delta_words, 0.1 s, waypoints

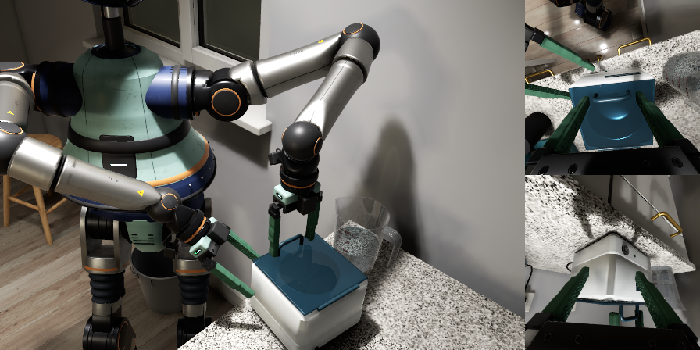R 6 679 646, 75 64 -14, 20 -1 98, 80. L 83 611 673, 0 100 -1, 83 1 56, 80. Camera 771, 2 56 83, 100 -4 0

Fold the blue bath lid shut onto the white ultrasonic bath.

R left 39 up 37 away 7 tipaway 0 L up 55 tipaway 0
